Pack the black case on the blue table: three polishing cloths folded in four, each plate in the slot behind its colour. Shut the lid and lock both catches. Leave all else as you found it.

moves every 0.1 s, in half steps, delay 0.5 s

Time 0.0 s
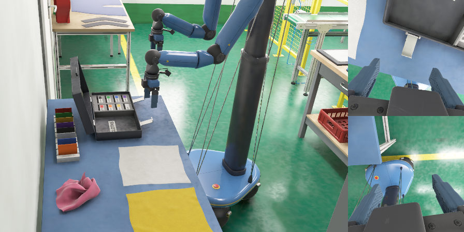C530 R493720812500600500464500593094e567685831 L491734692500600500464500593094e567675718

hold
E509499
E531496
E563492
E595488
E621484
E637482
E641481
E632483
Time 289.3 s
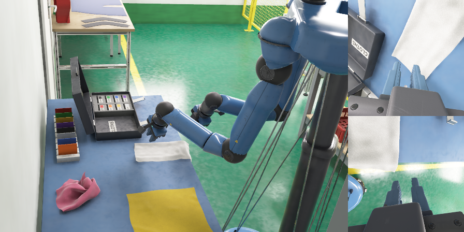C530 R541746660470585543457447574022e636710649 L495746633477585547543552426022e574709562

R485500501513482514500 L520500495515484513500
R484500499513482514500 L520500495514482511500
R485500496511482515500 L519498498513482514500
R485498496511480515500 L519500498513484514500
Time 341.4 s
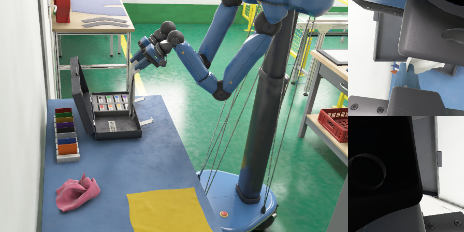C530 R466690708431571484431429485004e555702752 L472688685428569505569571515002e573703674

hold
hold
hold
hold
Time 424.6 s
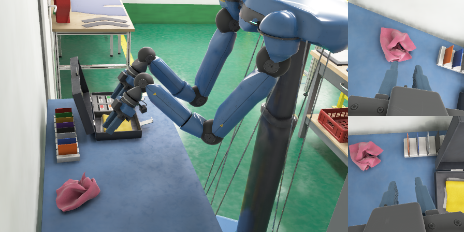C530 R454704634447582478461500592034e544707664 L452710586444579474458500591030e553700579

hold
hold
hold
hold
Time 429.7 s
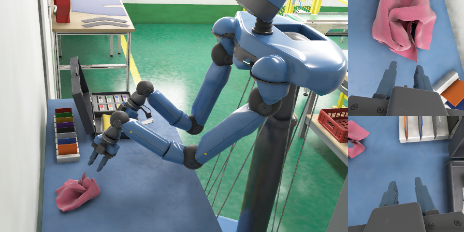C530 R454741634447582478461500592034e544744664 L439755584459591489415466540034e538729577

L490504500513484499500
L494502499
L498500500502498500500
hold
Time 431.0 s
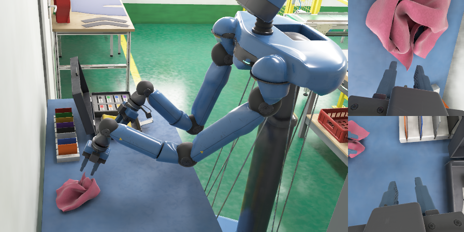C530 R454741634447582478461500592034e544744664 L432761584463593501407463504034e531724574

hold
hold
L500498500500500500495
hold
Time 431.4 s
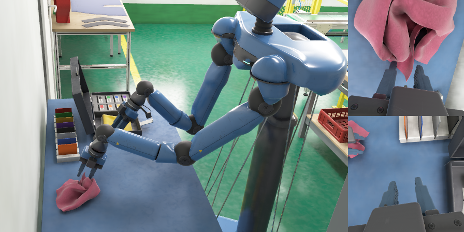C530 R454741634447582478461500592034e544744664 L429767584463593501407463504034e530723574

hold
L502500500500500500495
hold
L500500500500500500495
hold
L500500500500500500495
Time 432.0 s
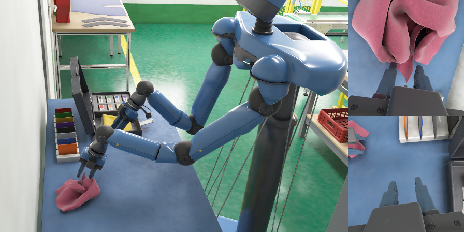C530 R454741634447582478461500592034e544744664 L429768584463593501407463504029e530722574

hold
L500498500500500500495
hold
L500500500500500500497
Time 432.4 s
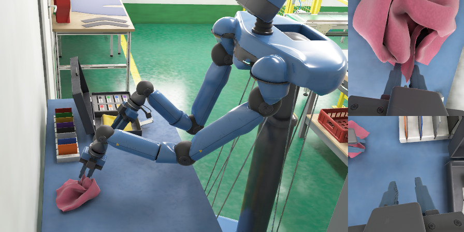C530 R454741634447582478461500592034e544744664 L429768584463593501407463504019e530723574

L502500500
L502498500500500500497
hold
L500500500
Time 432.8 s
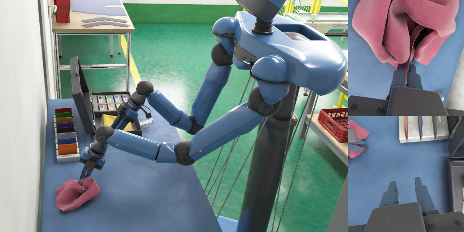C530 R454741634447582478461500592034e544744664 L429768584463593501407463504008e530722574

L500500500500500500504
hold
hold
hold
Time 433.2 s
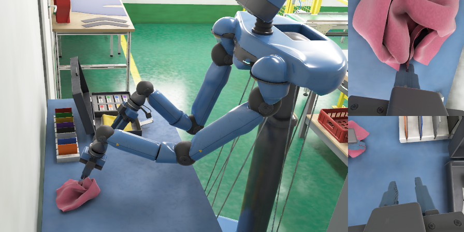C530 R454741634447582478461500592034e544744664 L429768584463593501407463504002e530723574

hold
hold
hold
hold
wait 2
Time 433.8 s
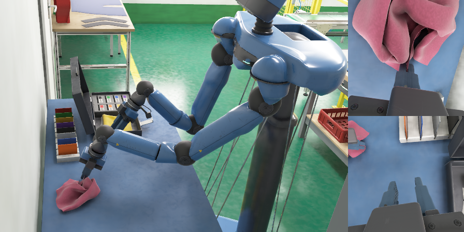C530 R454741634447582478461500592034e544744664 L429768584463593501407463504002e530722574

L505490497496506499500
L512478494490510498500
L516468493484514496500
L519462490479520493500
L522466487477522493500
L524474483477522493500
L525482481477522493500
L523484479475524492500
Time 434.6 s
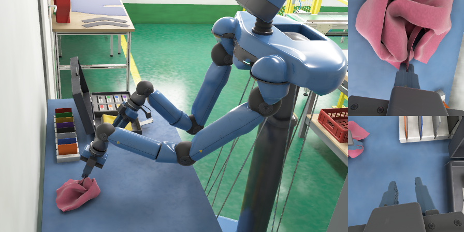C530 R454741634447582478461500592034e544744664 L431765583464593499407464511002e530723574

L525484479475524492500
L525486479475522494500
L523486479475522494500
R499500498 L523484479475524492500
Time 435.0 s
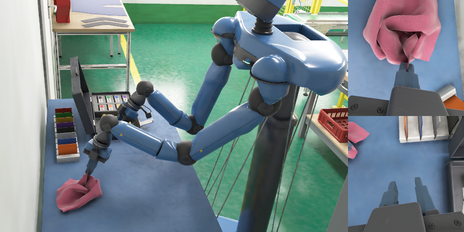C530 R454741634447582478461500592034e544744664 L436758580467594488409472532002e531723575

R493502488500500498500 L525486479475524492500
R483504478501498496500 L523486479477524493500
R473506467503496497500 L521490482484528498500
R466508459503496495500 L518496486493532504500
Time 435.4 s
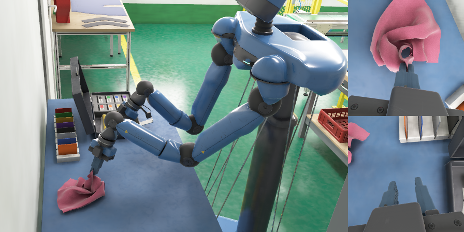C530 R454741634447582478461500592034e544744664 L441755575468592476416485552002e534726576

R463510457504496493500 L518498486497534505500
R463508457501496494500 L518498486497534505500
R465508457501496494500 L518498486497534505500
R465510457503496495500 L518498486497534503500
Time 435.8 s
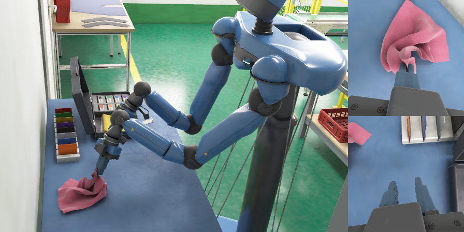C530 R451742630449583478460500592034e542743663 L446751570467588467427499569002e537729576

R465510455503496495500 L518496486497534505500
R465510455501498494500 L519496488497532505500
R469514456501498494500 L517498490499528504500
R474520453503498497500 L510500492500520502500
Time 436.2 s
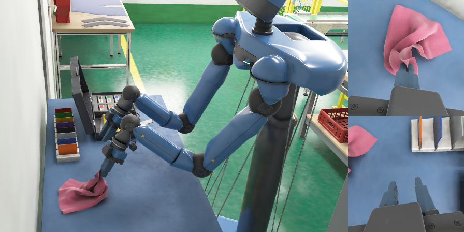C530 R443744620454586478457500590034e533739658 L450751567456586474448499585002e546735573

R474522453503500497500 L505500497500510502500
R474522453501500496500
R476522453501498496500
R476522453503498497500
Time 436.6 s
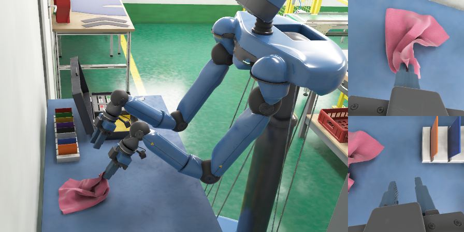C530 R435747610459589479455500589034e524734652 L454750564447584484471500596002e554739569

R476522453
R475522455501500496500
R480518463
R486512472500498498500
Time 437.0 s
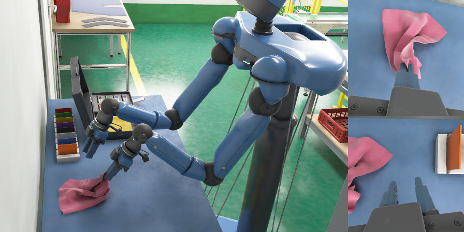C530 R429752600462590480455500589034e518728646 L455750564445583488478500598002e557741568

R493506486
hold
hold
hold
